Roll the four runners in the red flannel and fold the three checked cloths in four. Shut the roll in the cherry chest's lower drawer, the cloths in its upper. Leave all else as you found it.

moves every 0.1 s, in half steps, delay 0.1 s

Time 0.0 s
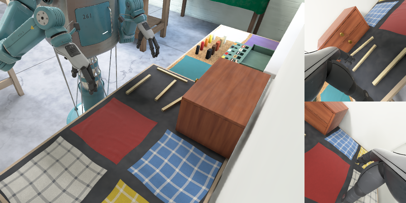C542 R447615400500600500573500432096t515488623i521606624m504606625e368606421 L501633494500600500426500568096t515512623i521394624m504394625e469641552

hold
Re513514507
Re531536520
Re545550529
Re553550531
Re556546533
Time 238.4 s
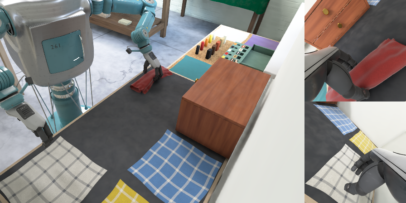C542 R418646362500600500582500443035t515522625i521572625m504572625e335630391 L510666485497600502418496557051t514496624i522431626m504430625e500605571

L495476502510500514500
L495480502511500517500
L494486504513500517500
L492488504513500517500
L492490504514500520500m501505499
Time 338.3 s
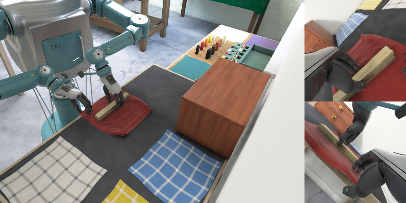C542 R434671421539590479580456459050t515514624i522579625m504579625e347626387 L467664427500600500421500561031t515476625i521430625m504430625e491605501

L500476500
L500476500
L500482500
L500488500e502486501
L500494500500502500500
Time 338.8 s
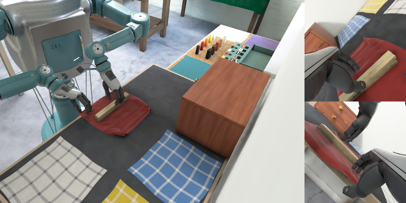C542 R434670421539590479580456459050t515514624i522579625m504579625e347626387 L467659427500600500421500561031t515476625i521430625m504430625e492603501

hold
hold
L500498513497500497500t500502500i500498500m500498500
L496496528494502492500t500508500i500492500m500492500
L493496550488504485500t500509500i500491500m500491500
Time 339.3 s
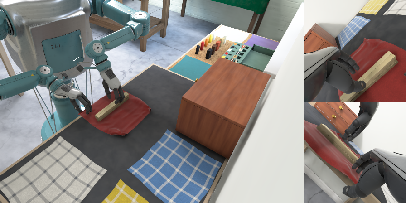C542 R434671421539590479580456459050t515514624i522579625m504579625e347626387 L467658428501600499422501562032t515477625i521430625m504429625e492601501

L491496567485504482500
L490500577482506479500
L489504579483506477500e515506529
L485514578481506476500e508516520
L483524572481506476500e501528509
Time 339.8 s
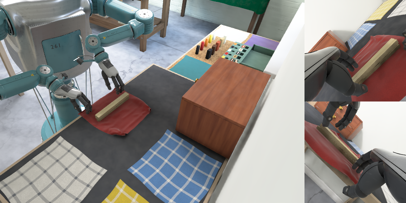C542 R434671421539590479580456459050t515514624i522579625m504579625e347626387 L465657445518597485427523564050t515485625i521421625m504421625e497602510

L482534564483504481500e493538502
L485540550486502485500e491540497
R500502500 L492542529493502491500e489536496
L496544511e491528497
L501536503501500498500
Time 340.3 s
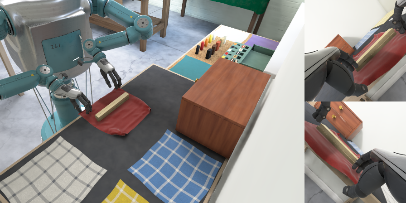C542 R434671421539590479580456459050t515514624i522579625m504579625e347626387 L462665459532590470435544562050t515485625i521421625m504420625e496611511

R500500500 L500524500
hold
L500504500
hold
hold
hold
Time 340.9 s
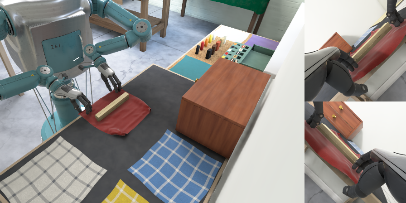C542 R434671421539590479580456459050t515514624i522579625m504579625e347626387 L462671460532590470435544562050t515485625i521421625m504420625e495615511

R503500497 L503500497
R506500496 L506500496
R508500494 L508500494
R508500494 L508498494
R509500493 L508498494
R509498493 L509500493
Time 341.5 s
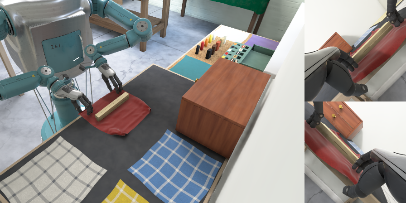C542 R436671419539590479580456459050t515514624i522579625m504579625e348626387 L464671459532590470435544562050t515485625i521421625m504420625e496614512

R511498493 L511500493
R511500493 L511500493
R508500494 L508500494
R506496496 L506496496
R505492498 L505492498
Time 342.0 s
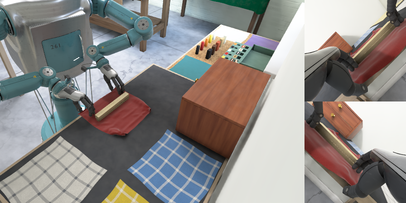C542 R438671418539590479580456459050t515514624i522579625m504579625e349625387 L466671457532590470435544562050t515485625i521421625m504420625e497612513

R503490499 L503490499
R502490501 L501488498e501488496
R500488500 L500488500
R500488500 L500488500
R501488498 L500488500
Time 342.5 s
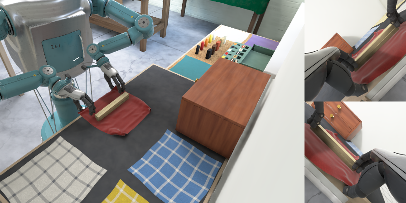C542 R439668417539590479580456459050t515514624i522579625m504579625e349624386 L467668456532590470435544562050t515485625i521421625m504420625e497610513

R503488499 L503488499
R503490499 L503490497
R505490498502500501500e506486496 L506492496501500503500
R506492496501500503500e506486494 L506492496
R506494494 L506492496
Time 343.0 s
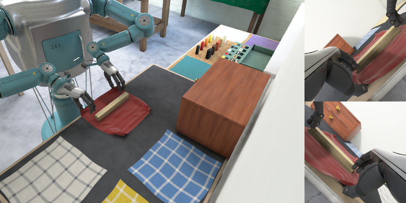C542 R440665417539590479580456458050t515514624i522579625m504579625e350622385 L467665456532590470435543562050t515485625i521421625m504420625e498608514

R508496494501500503500 L506496494501500503500
R508496494 L508496494
R508496494501500503500 L508498494502500501500
R506498496 L506498496502500501500
hold
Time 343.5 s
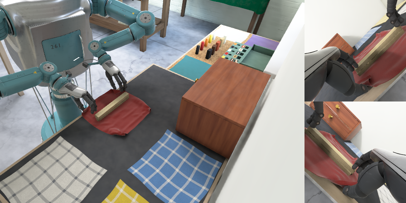C542 R442664415536591480581459458050t515514624i522579625m504579625e351620385 L469664455530591472434542563050t515485625i521421625m504420625e499606515

L502500501
hold
hold
hold
R500502500501500503500t500505500i500495500m500495500 L496496501503504503500
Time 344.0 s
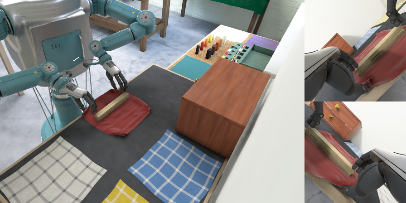C542 R442664415536591480581459458050t515514624i522579625m504579625e351620385 L470664454530591472434541563050t515485625i521421625m504420625e499606516

R497502501 L490492503506508506500
R497502501501500503500t500505500i500495500m500495500 L489490502508510507500
R497502501502500505500t500504500i500495500m500495500 L490492503508510507500e506476508
R497502501t500504500i500495500m500495500 L490492503508510507500
R497502501503500503500t500504500i500495500m500495500 L490492505508510507500
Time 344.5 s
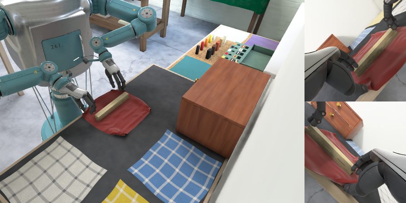C542 R441665416533593482582462457036t515520625i522572625m504572625e352620385 L467662455523594476437534570050t515485625i521421625m504420625e501602517

R497504501502500505500t500505500i500495500m500495500 L490490505508510507500
R497502501t500505500i500495500m500495500 L490490505508510507500
R497502501501500503500t500505500i500495500m500495500 L489492502508512507500
R496502501503500503500t500505500i500495500m500495500 L489494502508512507500
R497502501502500505500t500505500i500495500m500495500 L489496502508510507500
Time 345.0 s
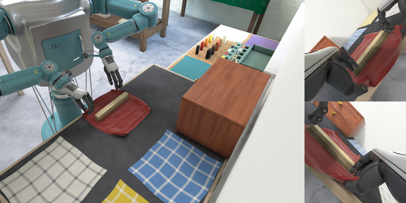C542 R440665416530594484583466457022t515527625i522564625m504564625e352619385 L464660456515597481442524578050t515485625i521421625m504420625e502597521

R497502503t500505500i500495500m500495500 L487498502509510505500
R497502503501500503500t500505500i500495500m500495500 L487502500509510505500
R495502502501500503500t500505500i500494500m500495500 L485506499509510505500
R496502501501500503500t499505500i500494500m500495500 L485508499509510505500
R496502501501500503500t499505500i500494500m500495500 L485508499509510505500
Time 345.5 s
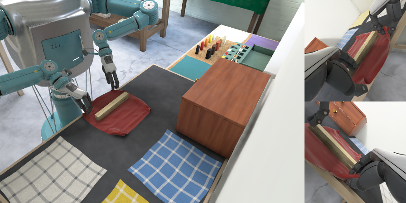C542 R439666417528595485584469456006t516535625i522556626m504556625e352619384 L460661457509599488449515585050t515485625i521421625m504420625e502595522

R495502502501500503500t500506500i500494500m500495500 L486508497509510505500
R495502502501500503500t500506500i500494499m500495500 L486508497509510505500e498490493
R495504502503500503500t500507500i499494499m500494500 L484508498509510505500e500492494
Rt500507499 L485508499509510505500e499494496
R497500501501500503500t500506499i499497499m501498499 L492506499505506504500e499496497
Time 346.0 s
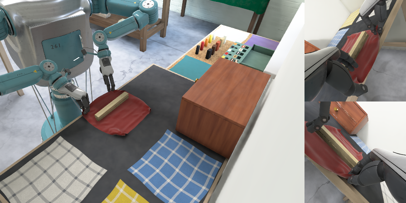C542 R438667417525596487585472456000t515540626i522551626m503549626e351619384 L456663457503600495457505590050t515485625i521421625m504420625e502593520

Rt502516494i499489496m501494497
Rt503528487i498481491m501490494
Rt504536481i496476488m501487492 L500500500
hold
Rt505534482
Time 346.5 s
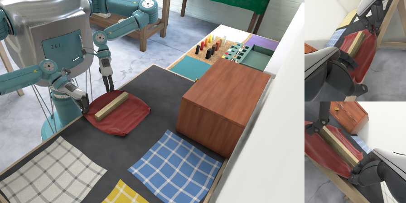C542 R438667417524596487585472456000t515542625i522550626m504547625e351618384 L455664457502600497458504591050t515485625i521421625m504420625e502593520

Ri496477488
hold
hold
hold
hold
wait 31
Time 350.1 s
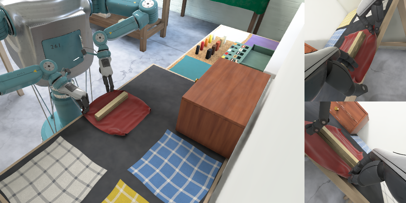C542 R438667417524596487585472456000t515541625i522550626m505547625e351618384 L455664457502600497458504591050t515485625i521421625m504420625e502593520

hold
hold
hold
hold
hold
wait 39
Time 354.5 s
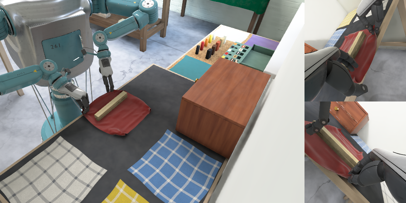C542 R438667417524596487585472456000t515541625i522550626m505548625e351618384 L455664457502600497458504591050t515485625i521421625m504420625e502593520

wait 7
L500504500502502501500
L499508502506502502500
L501514504507504505500
L502518507509506505500
L504514512511508504500
